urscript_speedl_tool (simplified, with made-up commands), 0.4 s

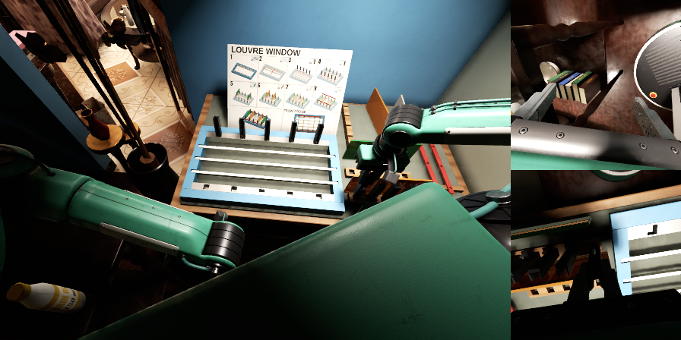R 312 577 361, 0 100 -1, -100 0 10, 17. L -160 622 125, -48 87 -3, 82 44 -36, 110. Base. Head -24 55. Camera 713, 0 83 56, 100 0 0

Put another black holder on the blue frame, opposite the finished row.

right: speedl(in_tool([0.050, 0.204, -0.076, 0.00, 0.00, 0.00]), a=5)
right: rq_move(254)
left: speedl(in_tool([0.000, 0.000, 0.000, 0.00, 0.00, 0.00]), a=5)
left: rq_move(0)
set_base([0.000, 0.000, 0.000])
set_head([0.00, 0.00])
